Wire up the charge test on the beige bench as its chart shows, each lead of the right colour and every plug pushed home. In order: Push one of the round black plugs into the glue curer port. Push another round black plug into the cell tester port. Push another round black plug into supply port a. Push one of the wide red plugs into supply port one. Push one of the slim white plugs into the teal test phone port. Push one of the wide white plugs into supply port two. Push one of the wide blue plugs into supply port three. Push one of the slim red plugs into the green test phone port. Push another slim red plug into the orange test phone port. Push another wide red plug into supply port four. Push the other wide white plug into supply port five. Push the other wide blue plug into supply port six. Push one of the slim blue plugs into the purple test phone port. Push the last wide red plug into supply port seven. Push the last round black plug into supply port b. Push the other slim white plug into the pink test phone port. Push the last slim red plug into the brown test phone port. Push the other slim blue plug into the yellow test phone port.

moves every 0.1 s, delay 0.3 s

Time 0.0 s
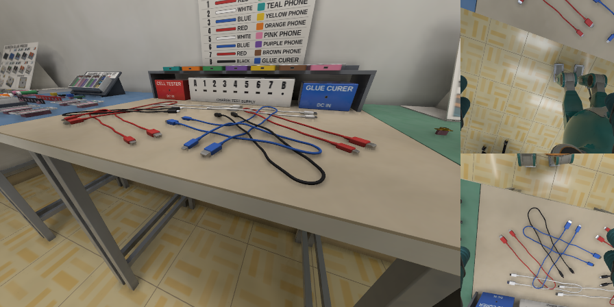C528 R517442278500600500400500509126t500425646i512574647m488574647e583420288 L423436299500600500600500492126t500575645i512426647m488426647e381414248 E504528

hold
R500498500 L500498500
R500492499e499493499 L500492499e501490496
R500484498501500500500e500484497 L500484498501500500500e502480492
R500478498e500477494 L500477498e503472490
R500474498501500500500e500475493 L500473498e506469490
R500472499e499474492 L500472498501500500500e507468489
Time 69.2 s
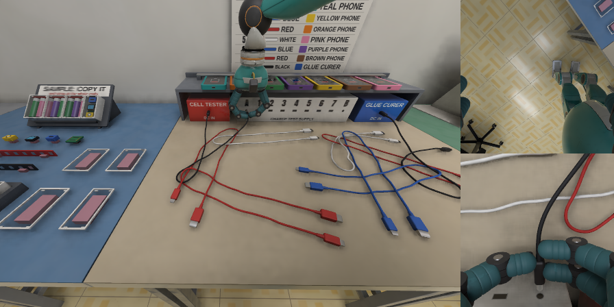C539 R515554361501600502400501499003t500490629i512509629m488512630e579467334 L399441213500600500570500571126t500575645i512426647m488426647e432402149 E454539

R500502503
R500501503
R500500504
R500500505
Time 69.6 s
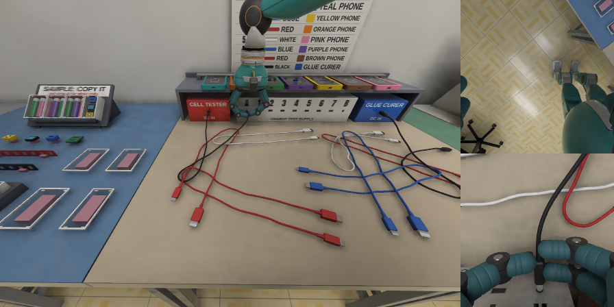C539 R515554363500600501400500499003t500490629i512509629m488512630e579467334 L399441213500600500570500571126t500575645i512426647m488426647e432402149 E454539

R500500505
R500500506
R500499507
R500499508
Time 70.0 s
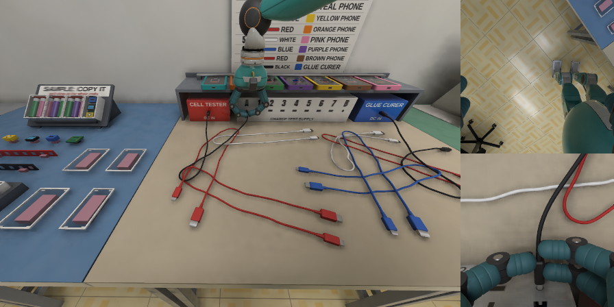C539 R515555364500600501400500499003t500490629i512509629m488512630e578467334 L399441213500600500570500571126t500575645i512426647m488426647e432402149 E454539

R500499508
R500500509
R500500508
hold
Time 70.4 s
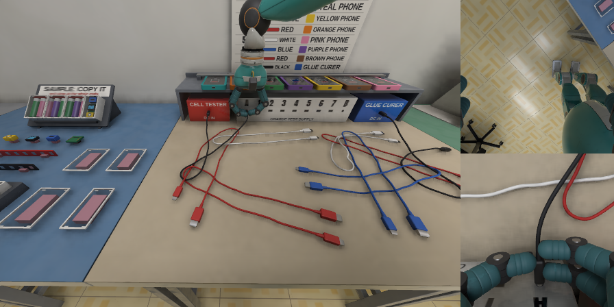C539 R515555365500600501400500499003t500490629i512509629m488512631e578468334 L399441213500600500570500571126t500575645i512426647m488426647e432402149 E454539

hold
hold
hold
R500500504500500500500t500514491i500490495m500487493
R500500500t500506495i500496498m500493496
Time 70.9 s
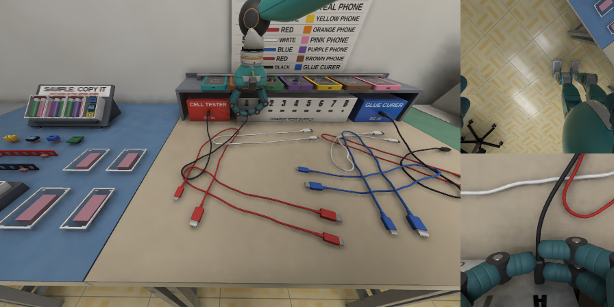C539 R515555366500600501400500499003t500490629i512509629m488512631e577468335 L399441213500600500570500571126t500575645i512426647m488426647e432402149 E454539

Rt500497499i500503501m500500499
R500499500t500494501i500506502m500503500
R501493498t500494501i500507502m500504500
R500487494t500494501i500506501m500504500
R499485483t500494500i500506500m500506500
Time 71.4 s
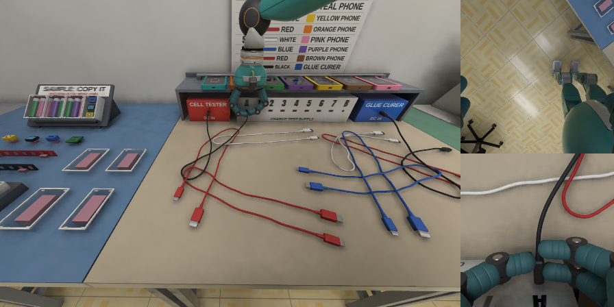C540 R515555365500600501400500499004t500489629i512509629m488512631e578468334 L399441213500600500570500571126t500575645i512426647m488426647e432402148 E454539

R497485472500502500500
R488486464500508500500m500503500e501489499
R478488460499515500500
R469489457499521500500
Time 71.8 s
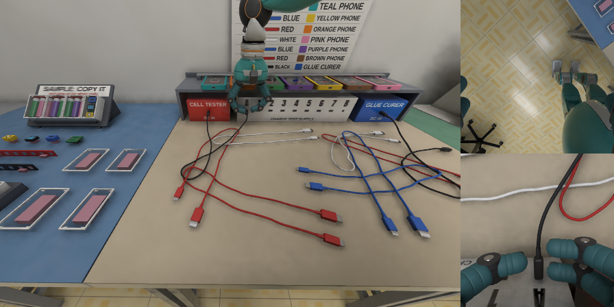C540 R515550362500600501400500499017t500482630i512516631m488517631e580465334 L399441213500600500570500571126t500575645i512426647m488426647e432402148 E454539

R464491455499525499500
R461490455500526500500
R461489455500527500500
R461489455500527500500e459505504
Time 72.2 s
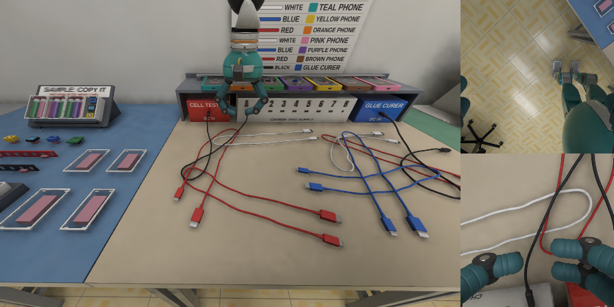C539 R506545345500600501402500519023t500480629i512519631m488519631e577463334 L399441213500600500570500571126t500575645i512426647m488426647e433402149 E454539

R461490455500527500500e456504502
R462490455499527500500e454506499
R462490455499527500500e452506495
R461490455500527500500e450505491
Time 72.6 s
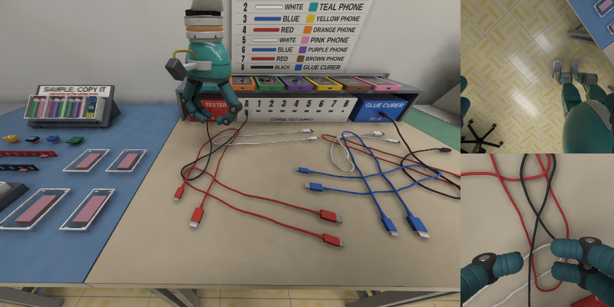C539 R488540325500600501417500556023t500480629i512519631m488519631e561466337 L399441213500600500570500571126t500575645i512426647m488426647e433402149 E454539

R461489454500527500500e448503488
R461490454500526500500
R461491455500526500500
R461489455500527501500
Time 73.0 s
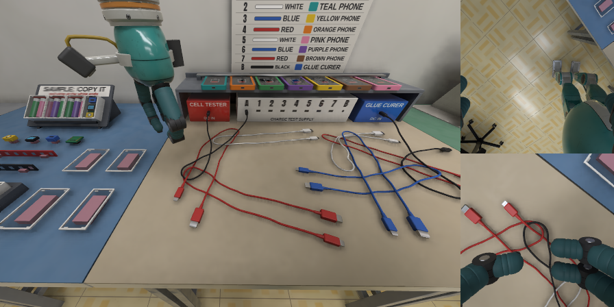C540 R471536306501600500445500584023t500480629i512519631m488519631e540469335 L399441213500600500570500571126t500575645i512426647m488426647e433402148 E454539

R462489455500527501500
R463490456500526501500
R464491458500525500500
R469492463500521500500e466494469
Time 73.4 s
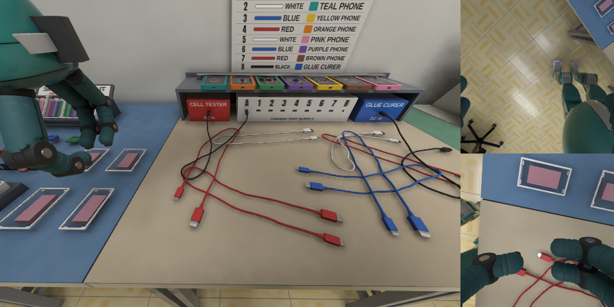C540 R454531286501600500482500598023t500480629i512519631m488519631e517469327 L399441213500600500570500571126t500575645i512426647m488426647e433402148 E454539

R475493471500517501500e475493474
R482495479500513501500
R488497486500508501500
R494498493500504501500
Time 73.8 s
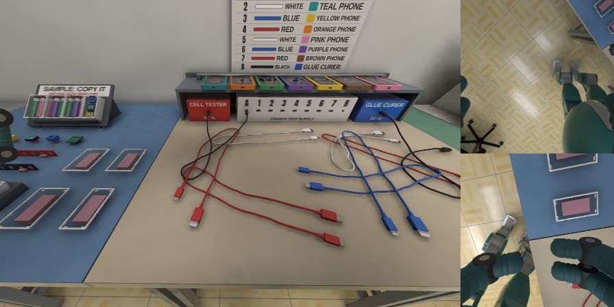C539 R439527268501600500518500598023t500480629i512519631m488519631e499468313 L399441213500600500570500571126t500575645i512426647m488426647e433402149 E454539

R498499498
hold
hold
B499500498
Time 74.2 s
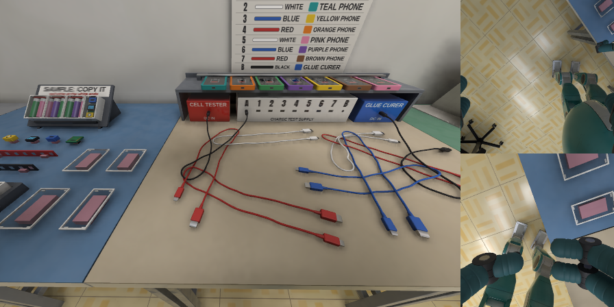C539 R433525261500600500532500595023t500480629i512519631m488519631e493467307 L399441213500600500570500571126t500575645i512426647m488426647e433402149 E454539

B498500491
B496501482
B494502472
B492503463
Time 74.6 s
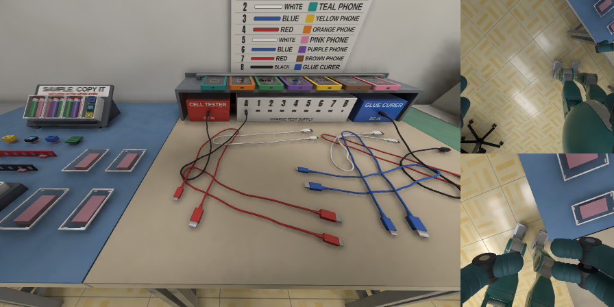C540 R433525261500600500532500595023t500480629i512519631m488519631e493467307 L399441213500600500570500571126t500575645i512426647m488426647e433402148 E454539

B490504454
B488504446
B487504439
B485505434
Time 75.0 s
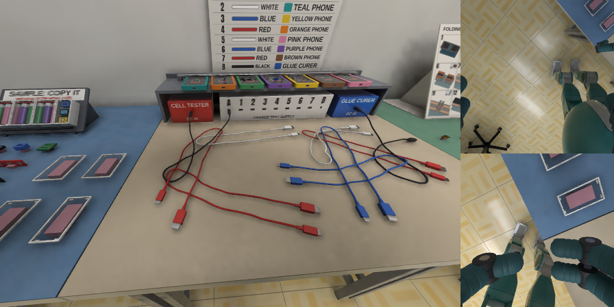C540 R433525261500600500532500595023t500480629i512519631m488519631e491467307 L399441213500600500570500571126t500575645i512426647m488426647e433402148 E454539

B484506429
B484507424
B483507421
B483506420
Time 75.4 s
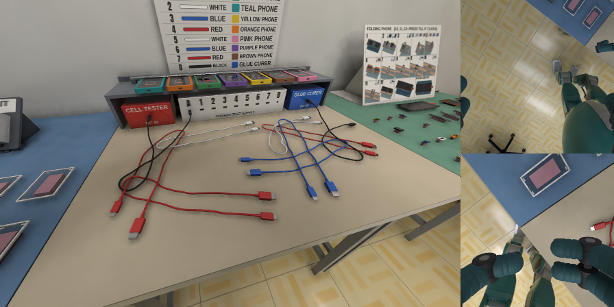C540 R433525261500600500532500595023t500480629i512519631m488519631e490467307 L399441213500600500570500571126t500575645i512426647m488426647e434402147 E454539

B483506420
B483507420
B483507421
B483506425
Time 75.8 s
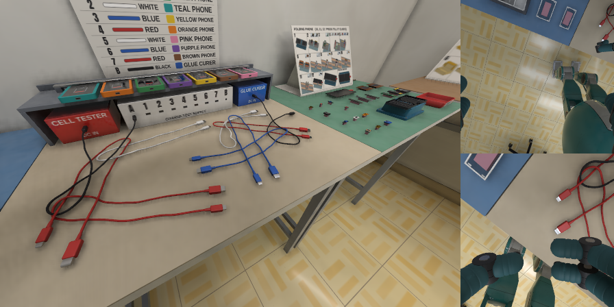C539 R433525261500600500532500595023t500480629i512519631m488519631e490467307 L399441213500600500570500571126t500575645i512426647m488426647e434402147 E454539

B484505429
B486505434
B487505441
B489504448
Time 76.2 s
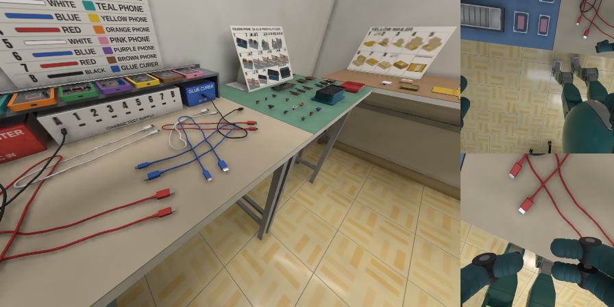C539 R433525261500600500532500595023t500480629i512519631m488519631e490467307 L399441213500600500570500571126t500575645i512426647m488426647e434402147 E454539

B490503455
B492503464
B494502473
B496501483
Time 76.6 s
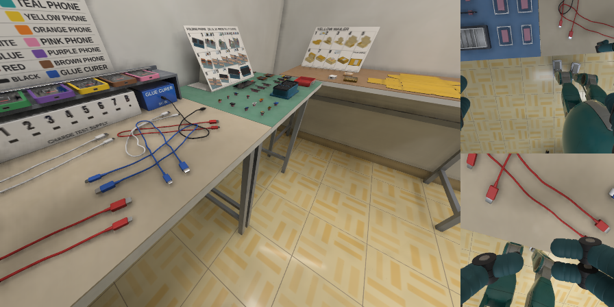C539 R433525261500600500532500595023t500480629i512519631m488519631e491467307 L399441213500600500570500571126t500575645i512426647m488426647e433402148 E454539

B498500492
hold
hold
hold
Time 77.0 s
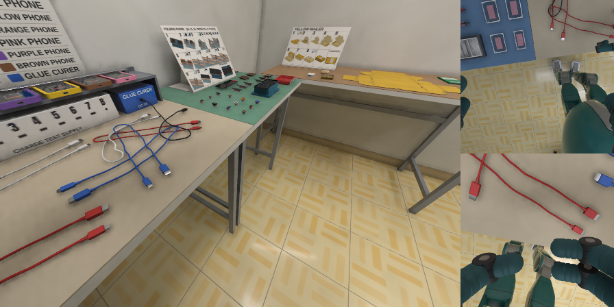C539 R433525261500600500532500595023t500480629i512519631m488519631e493467307 L399441213500600500570500571126t500575645i512426647m488426647e433402149 E454539

hold
R495505495500503500500
R490512490500507500500t500499500i500501500m500501500
R483521483500512500500
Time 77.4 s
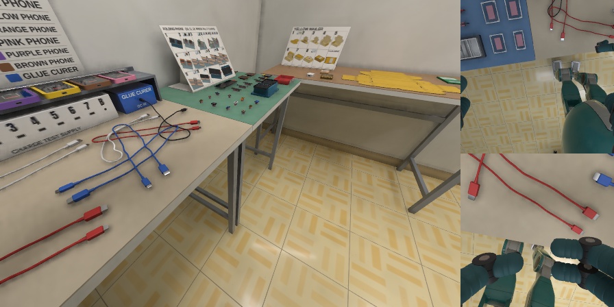C539 R433525261500600500532500595023t500480629i512519631m488519631e493467307 L399441213500600500570500571126t500575645i512426647m488426647e433402149 E454539

R477528477500516500500
R473534472500519500500
R471536471500520500500
R474532474500518500500
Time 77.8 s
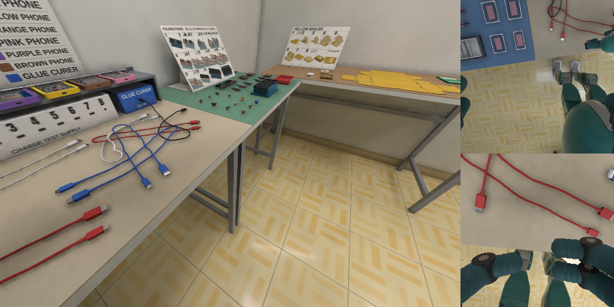C540 R427532256500600500544500590024t500479629i512520631m488520631e489470301 L399441213500600500570500571126t500575645i512426647m488426647e432402148 E454539

R478525478500515501500
R484519484500511501500
R490513490500507501500
R495506495500504501500
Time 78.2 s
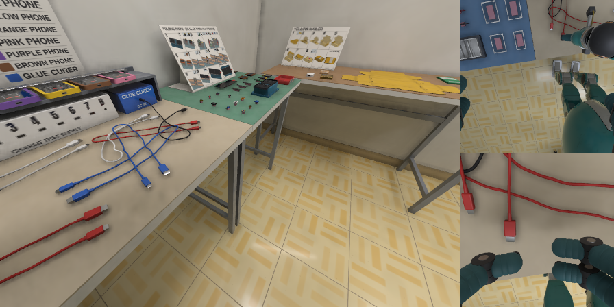C539 R416546245501600500567499574024t500479629i512520631m488520631e481478283 L399441213500600500570500571126t500575645i512426647m488426647e433402149 E454539

R498502498
hold
hold
hold
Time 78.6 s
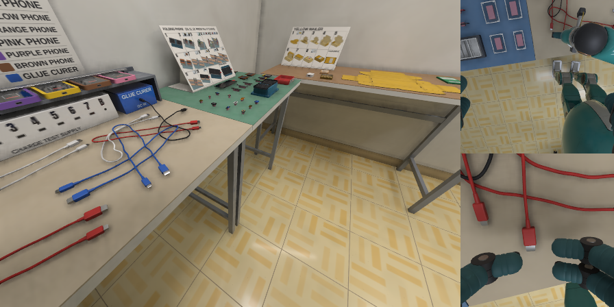C539 R412551241500600500574500567024t500479629i512520631m488520631e479481273 L399441213500600500570500571126t500575645i512426647m488426647e433402149 E454539

hold
hold
R499500500
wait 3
R500501500
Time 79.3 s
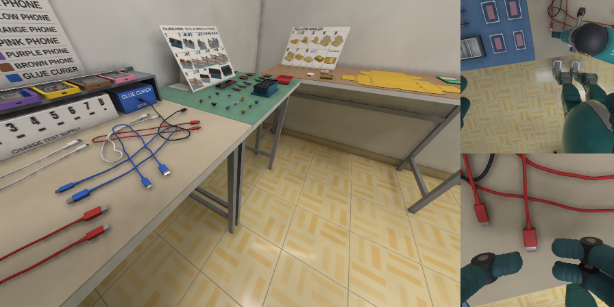C539 R411551241500600500574500567024t500479629i512520631m488520631e479481272 L399441213500600500570500571126t500575645i512426647m488426647e433402148 E454539

R500502500
R500502500
hold
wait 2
B500505497
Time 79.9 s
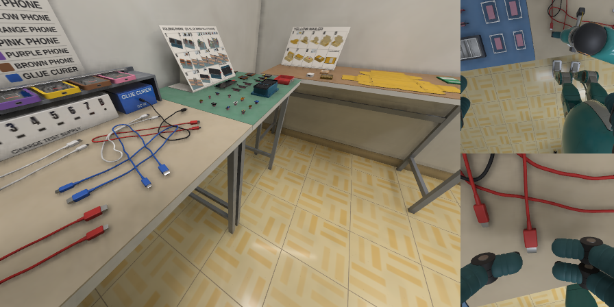C539 R411551241500600500574500568024t500479629i512520631m488520631e479481272 L399441213500600500570500571126t500575645i512426647m488426647e433402149 E454539

B500512493
B501518491
B501517491
B500511494
hold
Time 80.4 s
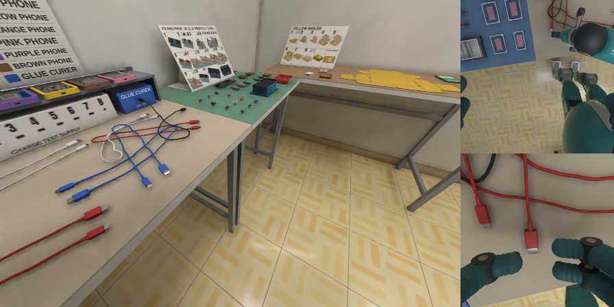C540 R411551241500600500574500568024t500479629i512520631m488520631e478481272 L399441213500600500570500571126t500575645i512426647m488426647e432402148 E454539

hold
hold
hold
hold
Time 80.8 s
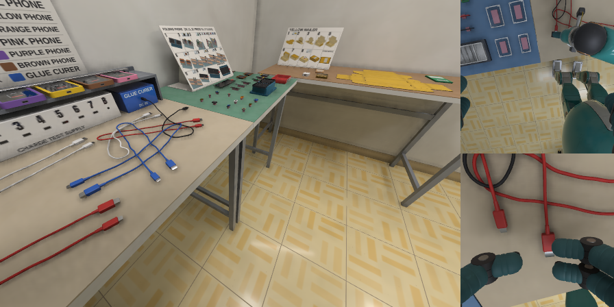C539 R411552241500600500574500568024t500479629i512520631m488520631e479481272 L399441213500600500570500571126t500575645i512426647m488426647e433402149 E454539

hold
hold
hold
hold
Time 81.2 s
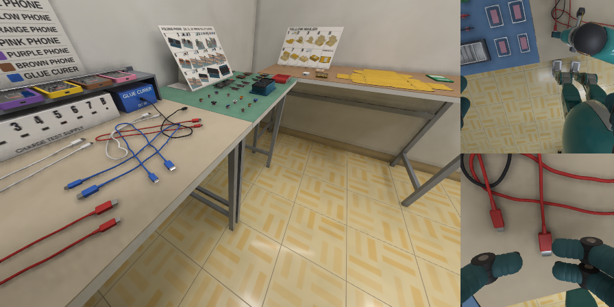C539 R411552241500600500574500568024t500479629i512520631m488520631e479481272 L399441213500600500570500571126t500575645i512426647m488426647e433402149 E454539

R500500500
R505499501500498500500
R509497502500496500500
R507498502500497500500
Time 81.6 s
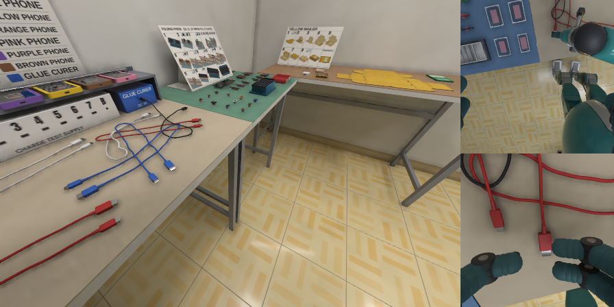C539 R411551241500600500574500568024t500479629i512520631m488520631e479481272 L399441213500600500570500571126t500575645i512426647m488426647e433402148 E454539

hold
hold
hold
R499507502500498500500
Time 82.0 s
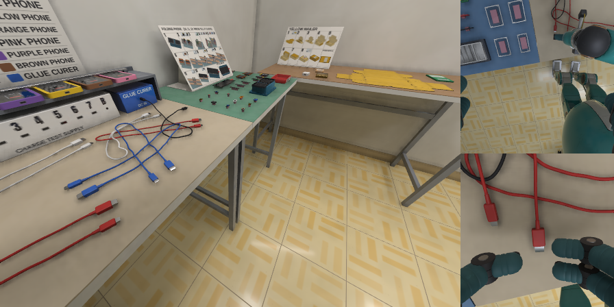C540 R414551241500600500571500570024t500479629i512520631m488520631e480481276 L399441213500600500570500571126t500575645i512426647m488426647e432402148 E454539

R497515504500496500500
R496524505500496500500
R496527504500496500500
R497523503
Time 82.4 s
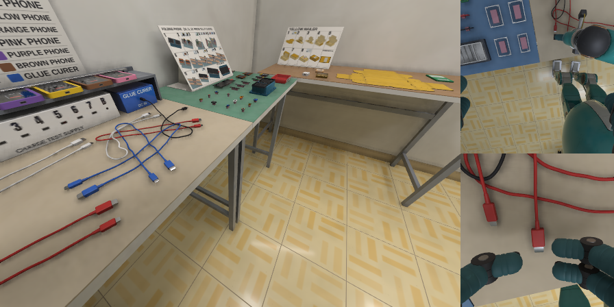C539 R414552242500600500570500571024t500479629i512520631m488520631e480482276 L399441213500600500570500571126t500575645i512426647m488426647e433402149 E454539

R499516501
R500508500
hold
hold
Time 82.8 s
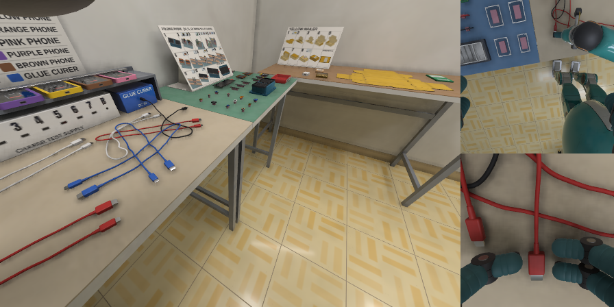C539 R412562243500600500566500575024t500479629i512520631m488520631e480487271 L399441213500600500570500571126t500575645i512426647m488426647e433402149 E454539

Rt500504500i500496500m500496500
R500501499t500504499i500498499m500498499
Rt500510496i500493497m500493497
Rt500514492i500489495m500489495
R500500500
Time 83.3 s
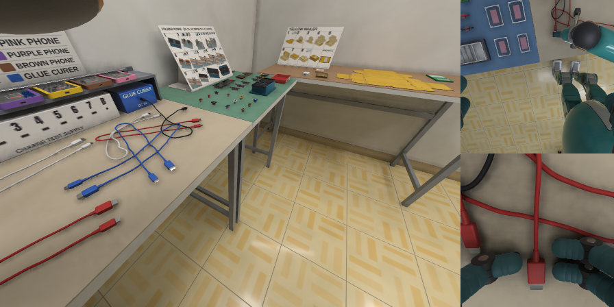C539 R412564243500600500566500575023t500479629i512520630m488520630e480488270 L399441213500600500570500571126t500575645i512426647m488426647e432402149 E454539

Rt500511494i500491496m500489495
Rt500511494i500491497m500488496
Rt500512494
Rt500513493i500491497m500488496
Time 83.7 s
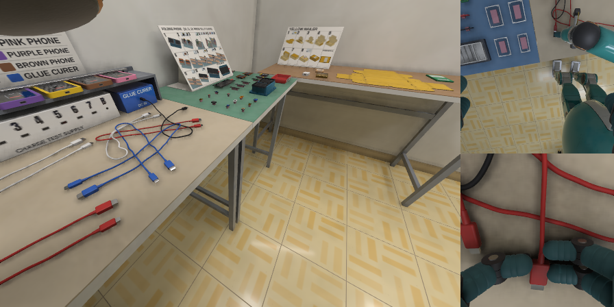C539 R412564243500600500566500575009t500487626i512512627m488515628e480488270 L399441213500600500570500571126t500575645i512426647m488426647e433402149 E454539

R500499500i500490495m500487494
R500496500t500514492m500486494
R500492500
R500486500
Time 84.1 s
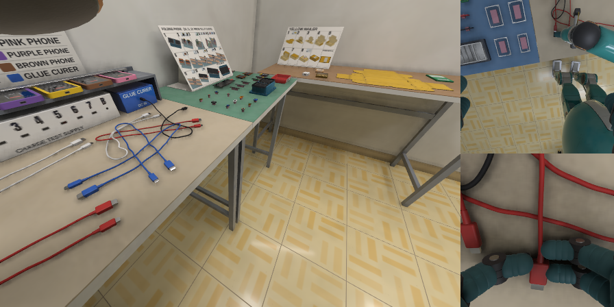C539 R412564243500600500566500575008t500488627i512511628m488514629e480488270 L399441213500600500570500571126t500575645i512426647m488426647e433402148 E454539

R500482500t500515491i500489495
R500481500
R500483500
R500486500t500514491
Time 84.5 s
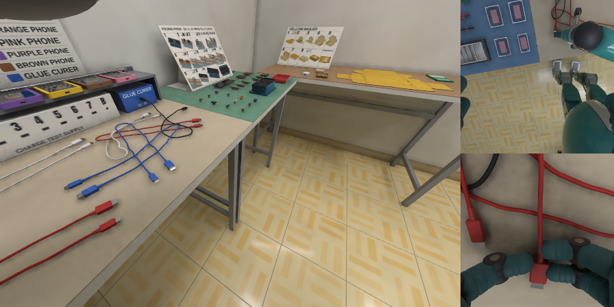C539 R412560243500600500566500575007t500488628i512511629m488514630e480487272 L399441213500600500570500571126t500575645i512426647m488426647e433402148 E454539

R500489500t500510493i500492496m500489495
Re499493501
R500499500
hold
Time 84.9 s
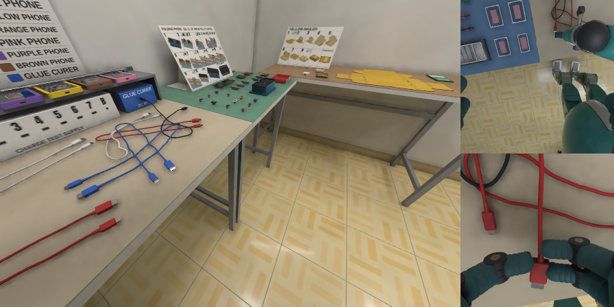C539 R412553243500600500566500575007t500488629i512511629m488514630e480483274 L399441213500600500570500571126t500575645i512426647m488426647e433402148 E454539

hold
hold
hold
hold
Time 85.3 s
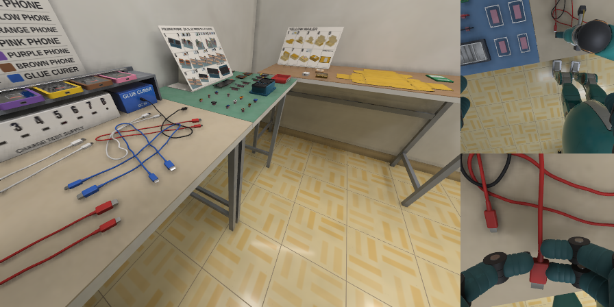C539 R412552243500600500566500575007t500488629i512511630m488514630e479481275 L399441213500600500570500571126t500575645i512426647m488426647e433402149 E454539

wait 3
R505499506500494500500
R510499512500487500500
R517499522500480500500
R523499529500473500500
R528498536500466500500t500512493m500488495
R532497539499462499500t500512492i500491495m500487494
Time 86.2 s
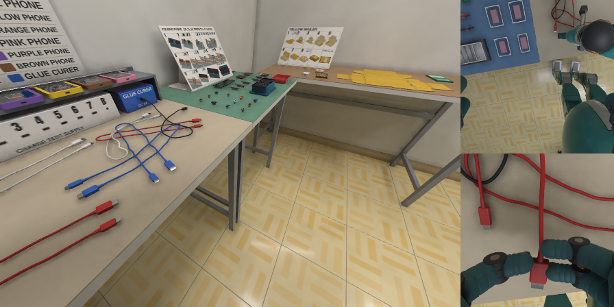C539 R414551246500600500559500581007t500488629i512511630m488514630e481482279 L399441213500600500570500571126t500575645i512426647m488426647e433402149 E454539

R533498541499460499500t500514491i500489494m500486493e528493547
R533498542500459500500t500515489i500488493m500485492
R533498542500459500500
R534498541500459499500
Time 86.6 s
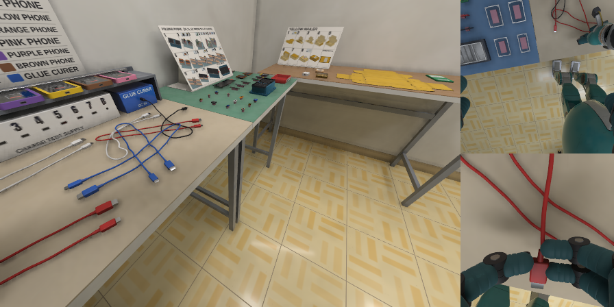C539 R424551258500600500522500598007t500488629i512511630m488514630e490482299 L399441213500600500570500571126t500575645i512426647m488426647e433402148 E454539

R534498541500459499500
R533498541500459499500e537488530
R533498541500460499500e538487527
R532497541500460500500e539488524
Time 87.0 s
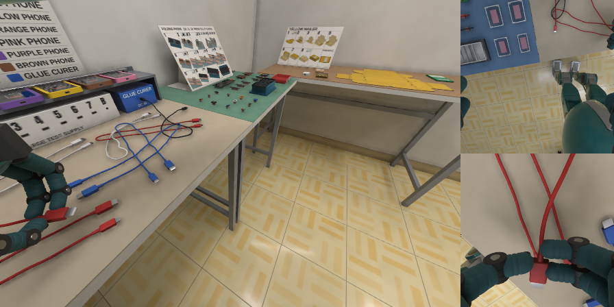C539 R441550278500600500454500589007t500488629i512510629m488514630e505478317 L399441213500600500570500571126t500575645i512426647m488426647e432402148 E454539

R532498540499460500500
R530498538499462499500
R526498532500468499500
R521498526500474500500
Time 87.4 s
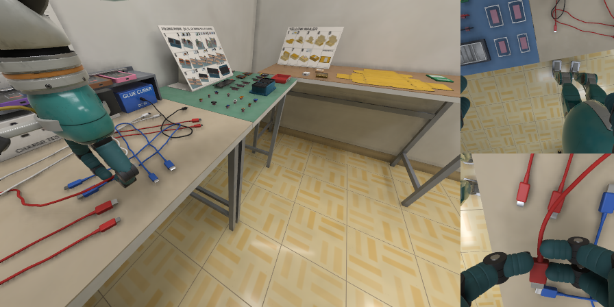C539 R456549296500600500412500547007t500488629i512510629m488514630e522473329 L399441213500600500570500571126t500575645i512426647m488426647e432402148 E454539

R515499519500481500500
R510499513500487500500t500514491i500490494m500486493
R505500506500493499500t500511493i500492496m500489495
R501500502
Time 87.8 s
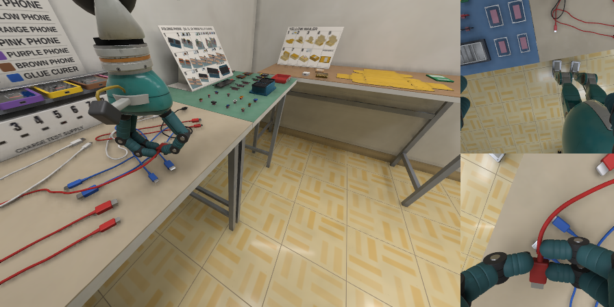C539 R467548310500600500400500500007t500488629i512510629m488514630e536470334 L399441213500600500570500571126t500575645i512426647m488426647e432402148 E454539

hold
hold
hold
hold
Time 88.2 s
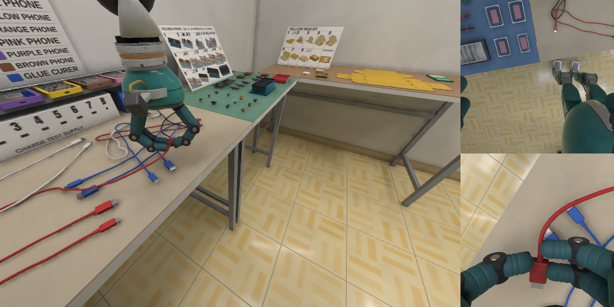C539 R470548314501600500401501488007t500488629i512511630m488514630e539469335 L399441213500600500570500571126t500575645i512426647m488426647e432402148 E454539

B501499504
B502498513
R500500500 B504496523
B507495533
B509494542
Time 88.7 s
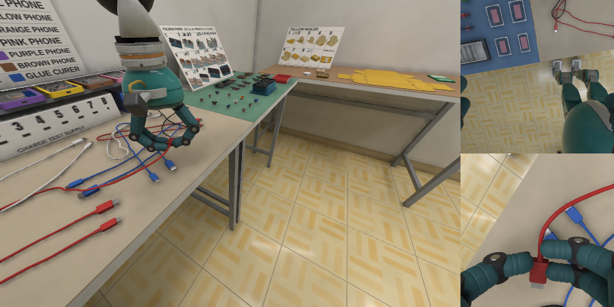C539 R470548314501600500401501488007t500488629i512511630m488514630e540469335 L399441213500600500570500571126t500575645i512426647m488426647e432402149 E454539

B510493550
B511491557
R500500500500500501500 B513490564
B514490569
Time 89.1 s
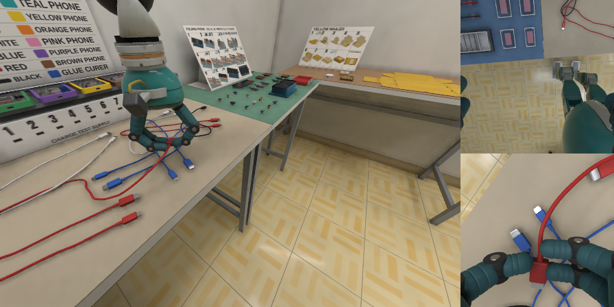C539 R470548314501600500401501488007t500488629i512511630m488514630e542469334 L399441213500600500570500571126t500575645i512426647m488426647e431402149 E454539

B515489574
B515489577
B516489579
B516488580
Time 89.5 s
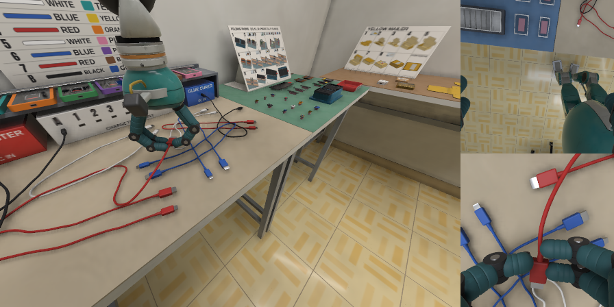C540 R470548314500600500401500488007t500488629i512511630m488514630e543469333 L399441213500600500570500571126t500575645i512426647m488426647e431402150 E454539

B516488580
B516489578
B515489575
B514489571
